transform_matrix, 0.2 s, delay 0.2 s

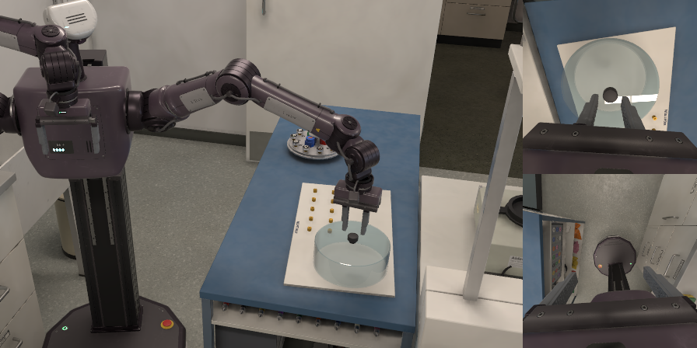R 305 37 1217, 0 0 -100, 0 -100 0, 110. L 378 734 1007, 0 0 -100, -43 -90 0, 37. Base. Camera 1685 389 1952, -86 7 -51, 7 100 1
right matrix: 1.000 0.000 -0.001 0.305 0.000 -1.000 -0.003 0.037 -0.001 0.003 -1.000 1.217; gripper: 0.110
left matrix: 0.901 -0.433 -0.003 0.378 -0.433 -0.901 0.002 0.734 -0.004 0.000 -1.000 1.007; gripper: 0.037
base: 0.000 0.000 0.000

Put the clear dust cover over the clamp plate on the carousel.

right matrix: 1.000 0.000 -0.003 0.305 0.000 -1.000 -0.002 0.037 -0.003 0.002 -1.000 1.217
left matrix: 0.900 -0.437 -0.002 0.378 -0.437 -0.900 0.002 0.734 -0.003 -0.001 -1.000 1.002
